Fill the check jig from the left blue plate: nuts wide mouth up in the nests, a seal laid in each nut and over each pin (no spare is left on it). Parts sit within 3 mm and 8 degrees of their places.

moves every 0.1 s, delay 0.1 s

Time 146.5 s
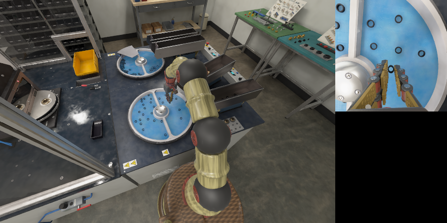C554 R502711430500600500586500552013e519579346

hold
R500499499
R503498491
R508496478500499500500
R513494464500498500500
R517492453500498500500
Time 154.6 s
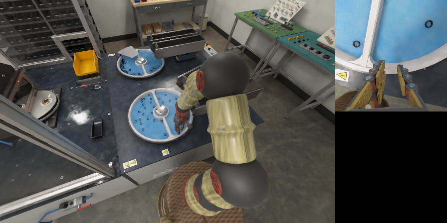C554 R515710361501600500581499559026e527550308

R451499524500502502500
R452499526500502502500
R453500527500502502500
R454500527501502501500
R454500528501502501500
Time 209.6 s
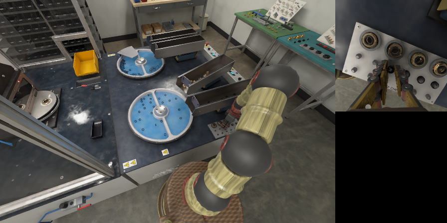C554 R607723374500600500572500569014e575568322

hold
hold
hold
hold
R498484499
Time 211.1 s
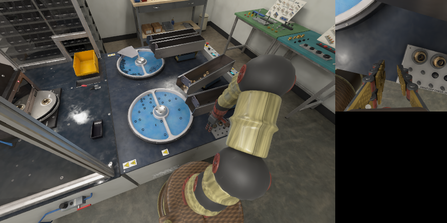C554 R570711362501600500581499558027e552553310

R448497485500506501500
R448497487500506501500
R447496491500506501500
R446497495500507501500
R446498499500507502500
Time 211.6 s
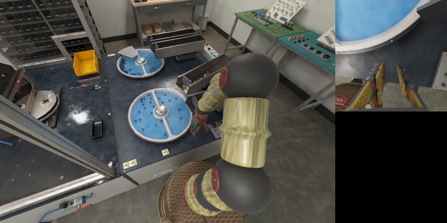C554 R542710356502600500587499549027e538549305

R447498503500506502500
R448497507500505502500
R448498511500505501500
R448498515500506501500
R450498518500506502500
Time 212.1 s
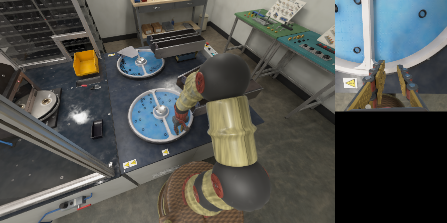C554 R513709359502600500592498539027e525550306

R451498521500506502500
R451499522500506502500
R451499523500506502500
R452499523500506501500
R455500521500506501500
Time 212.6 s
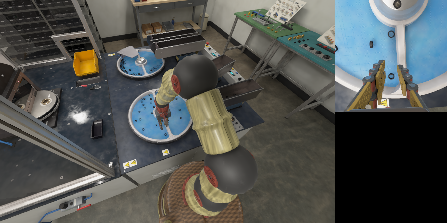C554 R487709370501600500596499528027e512555313

R469508514
R484514508
R495511503
hold
R502498500501500501500
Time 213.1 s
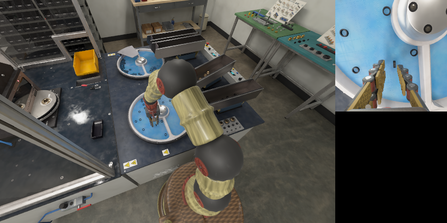C554 R472714376501600499597499523027e504562319

hold
R501500500
R501506500500501500500
R501511500500502500500
R498508499
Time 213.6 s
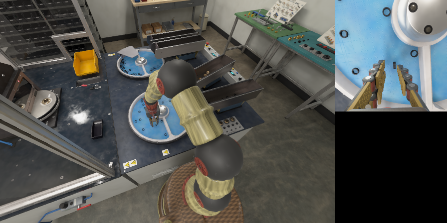C554 R472715377500600500598500522027e503563320

R495501499
R497495499
R502493499
R503494500
hold
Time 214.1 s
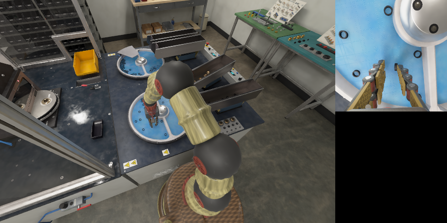C554 R471717377501600500598500521027e503564321

hold
hold
hold
hold
R503498499
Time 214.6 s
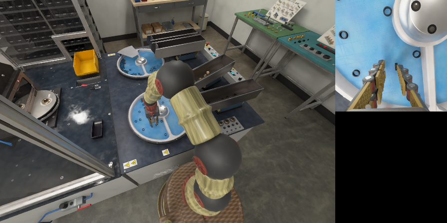C554 R471716377500600500598500521027e503564321

hold
hold
hold
R503499500
R505500501
R504503500
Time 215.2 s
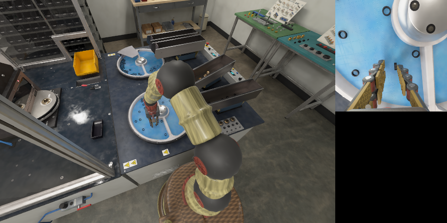C554 R472716377500600500598500521027e503563321

R501504499
R497502499
R495499498
R494498498
R495498498
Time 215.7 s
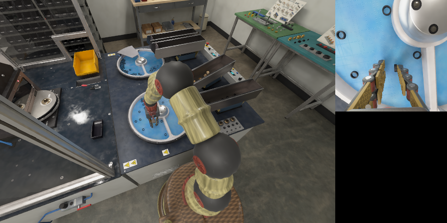C554 R471718377500600500598500521027e502565321

hold
R500499499
hold
hold
R503498499
R505498500
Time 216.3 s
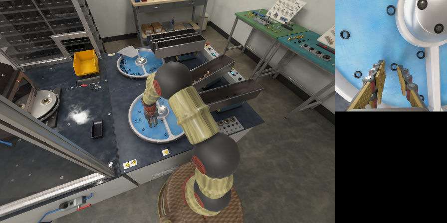C554 R469718376500600500598500521027e501565321

R506498500
R506498500
hold
hold
hold
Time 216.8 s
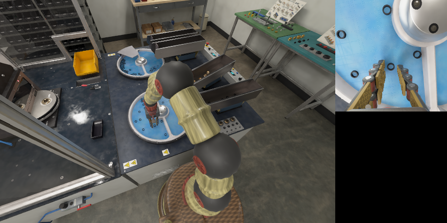C554 R471718377500600500598500521027e502565321

R498488498500501500500
R495479497500503500500
R494481497500508500500
R494491495500514500500
R491496496500517500500
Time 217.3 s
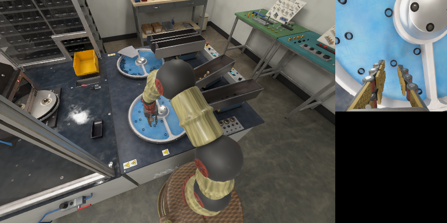C554 R469712376500600500599500515027e503561318

R489497495500517500500
R488496494500517500500
R488496493500517500500
R488495494500516501500
R488496494500516501500
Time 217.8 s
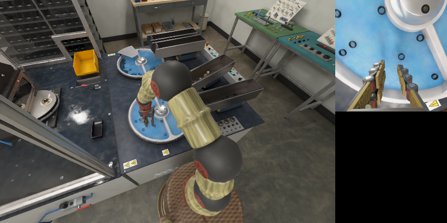C554 R463711373501600500598499482027e500561316

R488495495500517500500
R488496494500517500500
R487496494500517500500
R488496494500517500500
R491497496500517501500
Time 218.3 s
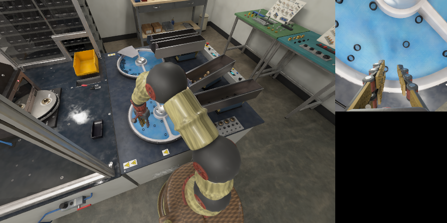C554 R455709370501600500588499452027e497561315

R494500496500515501500
R495507496500509500500
R495512497
R497509498
R499502499501500501500
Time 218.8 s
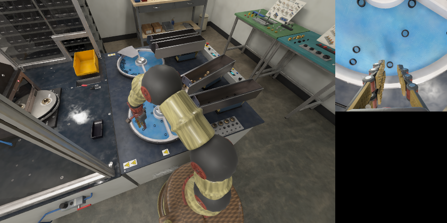C554 R451712369501600499576499435027e493563315

hold
hold
R502507498
R501516498
R501517498
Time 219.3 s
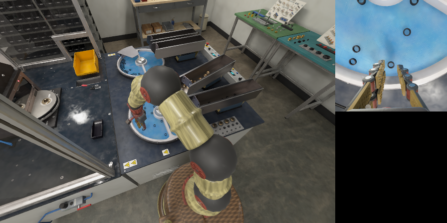C554 R450715368500600500576500435027e492564316

R500512499
R502506499
R502501499
hold
R501498499500500500485
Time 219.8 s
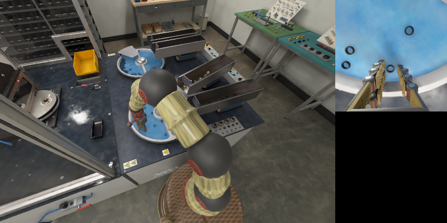C554 R450721368500600500576500435027e491568318

hold
hold
hold
hold
hold
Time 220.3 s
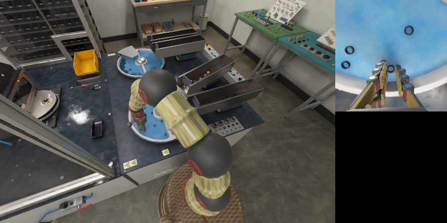C554 R450721368500600500576500435014e491568318

R501497500
R502486500
R504475499
R509473497
R513479495
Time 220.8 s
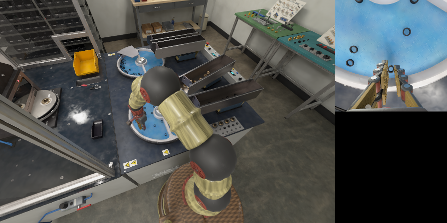C554 R451714367500600500576500435013e493564315

R510489497
R504496499
R501499500
hold
hold
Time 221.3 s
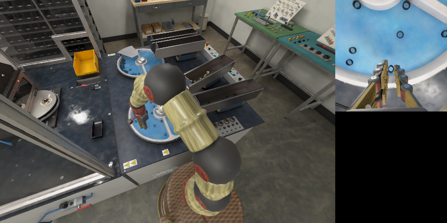C554 R454711367500600500576500435013e496561313

hold
hold
hold
R516498498500496500500
R531498496500491500500
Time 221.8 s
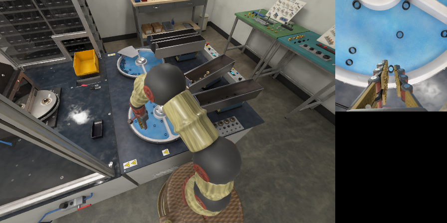C554 R455711367500600500576500435013e496561313

R544497493500488501500
R551496492500486500500
R554497492500485500500
R554498493499485499500
R553498493499484499500
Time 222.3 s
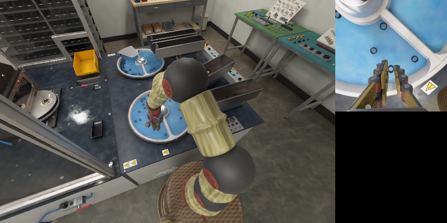C554 R480710363499600500590501456013e508555311

R553498493500484499500
R554498493500485499500
R554497493500484499500
R554498494500484499500
R554499495500484499500
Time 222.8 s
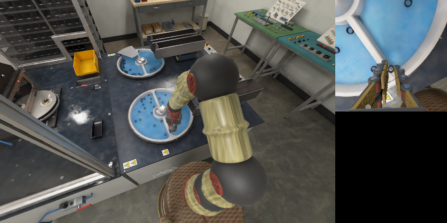C554 R508709360499600500599501485013e522551308

R554500497500483499500
R554500499500483499500
R554501501500484499500
R554501503500485498500
R554502504500485498500
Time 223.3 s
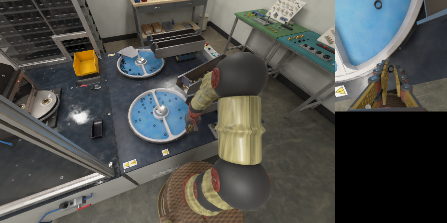C554 R537710359498600500599502515013e536550307

R553502506500485499500
R553503508500485499500
R553504510500485498500
R553505510500485498500
R552504511500485499500
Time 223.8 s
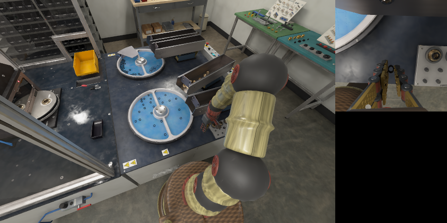C554 R566713363499600499591501542013e550553311

R552504512501485499500
R551504512501484498500
R548504510500485498500
R542505509500487498500
R526510506500492499500
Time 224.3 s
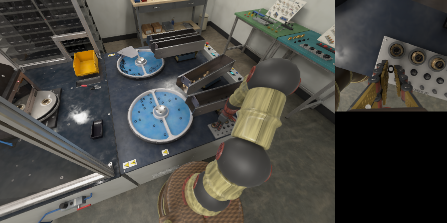C554 R593716369499600499575501566013e564559316

R510514502
R501510500
hold
R499497500501500499500
hold
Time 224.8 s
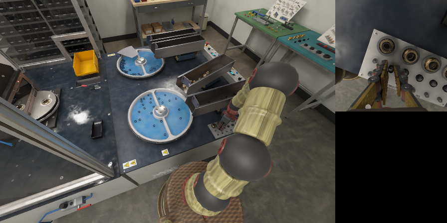C554 R598721370500600499572501570013e569564319

hold
R500501499
R499504499
R499506499
R499506499500500500510
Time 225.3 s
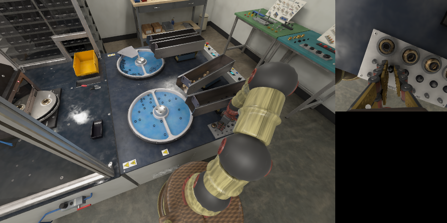C554 R598722370500600500572500570012e569564320

R499505498
hold
hold
hold
R499502498
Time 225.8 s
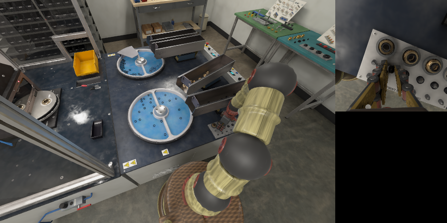C554 R598723370500600500572500570019e570565321

hold
hold
hold
hold
hold
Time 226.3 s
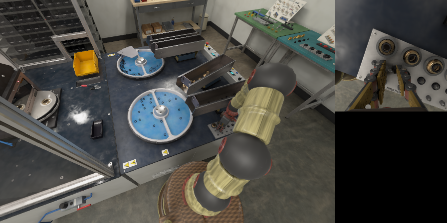C554 R598724370500600500572500570022e570566321

hold
hold
R498498499
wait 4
R500499499
R501498500
R501495500
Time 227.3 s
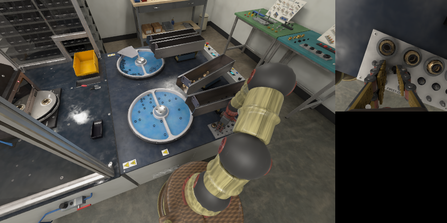C554 R597724370500600500572500570022e570566321

R500492500
R499491499
R499492499500500500490
R502494501
R504497503
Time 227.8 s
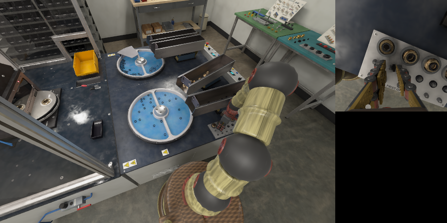C554 R598721370500600500572500570022e569564320

hold
hold
hold
hold
hold
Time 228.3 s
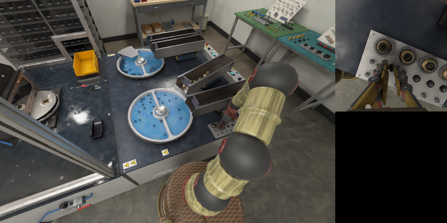C554 R599721371500600500572500570012e570564320

R500500499
R500501499500500500488
R500500499
hold
hold
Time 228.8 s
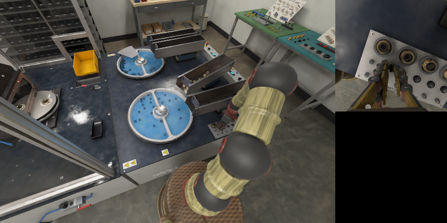C554 R599721371500600499572500570012e570565320

hold
hold
hold
hold
R499497499
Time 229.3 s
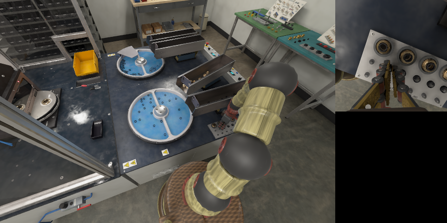C554 R599721371500600500572500570002e570565320

R499491499
R500483499
R500481498
R499483498
R499490499
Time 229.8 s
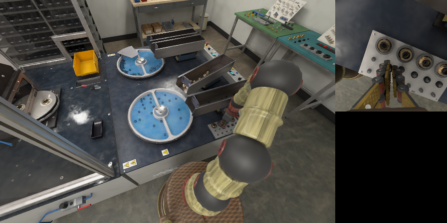C554 R599715371500600500572500570002e568562318

hold
hold
hold
R487497495501501500500
R472495490501502500500
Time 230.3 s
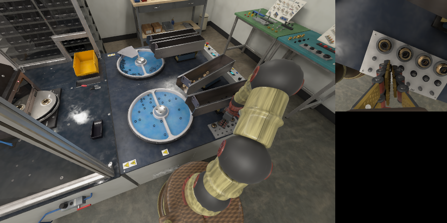C554 R598714371500600500572500569002e568560317

R460494486500503499500
R453493484500503500500
R451494483500503501500
R451494483500503501500
R451494483499503501500
